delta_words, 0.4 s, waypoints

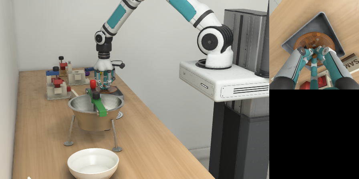R -150 529 1693, 0 100 0, -96 0 -29, 10, tips 0 -12 146, 12 -4 146, 8 11 146, -8 11 146, -11 -4 146. Camera 588, 0 31 95, 100 -1 0

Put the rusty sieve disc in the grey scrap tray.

R left 2 down 36 near 2 tipleft 1 open 1t500519487i473511480m484474478r518477478l528510479
